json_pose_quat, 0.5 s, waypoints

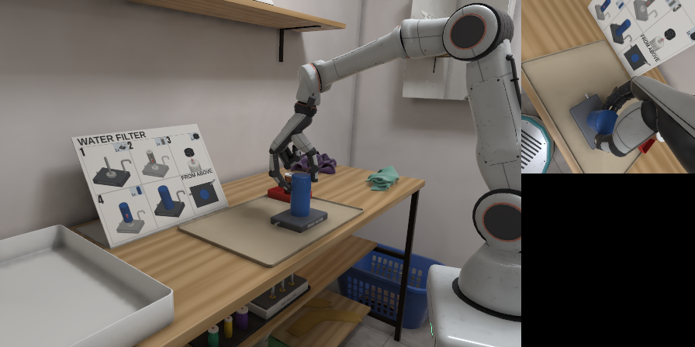R 541 -215 952, -38 -4 -92, 92 11 -39, 56, tips 22 27 176, 35 104 178, 9 105 178, -14 58 85, -30 58 76. Base. Camera 283 806 1240, 34 -91 -25, -94 -35 2
{"arm": {"position": [0.541, -0.215, 0.952], "rotation": [0.134, -0.651, -0.733, 0.144], "gripper": 0.056, "thumb": [0.022, 0.027, 0.176], "index": [0.035, 0.104, 0.178], "middle": [0.009, 0.105, 0.178], "ring": [-0.014, 0.058, 0.085], "little": [-0.030, 0.058, 0.076]}, "base": [0.000, 0.000, 0.000]}

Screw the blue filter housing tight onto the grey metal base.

{"arm": {"position": [0.540, -0.217, 0.951], "rotation": [0.182, -0.894, -0.400, 0.086], "gripper": 0.041, "thumb": [0.024, 0.054, 0.171], "index": [0.033, 0.090, 0.176], "middle": [0.009, 0.092, 0.175], "ring": [-0.014, 0.059, 0.080], "little": [-0.030, 0.059, 0.073]}}
